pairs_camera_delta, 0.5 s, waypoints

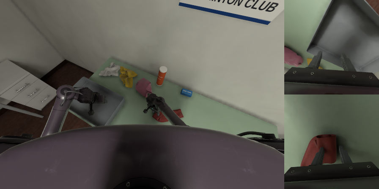R 123 165 842, 26 64 72, -71 -38 59, 42. L -297 53 698, 0 22 97, -100 0 0, 55. Base. Head 0 62. Camera 853, 0 -47 -88

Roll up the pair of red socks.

R: position x=+1 y=+3 z=+3 rotation rx=+0.1 ry=-0.1 rz=+0.0 | L: position x=+0 y=+0 z=+0 rotation rx=+0.0 ry=+0.0 rz=+0.0 | base forward=+0 left=+0 turn_left=+0.0
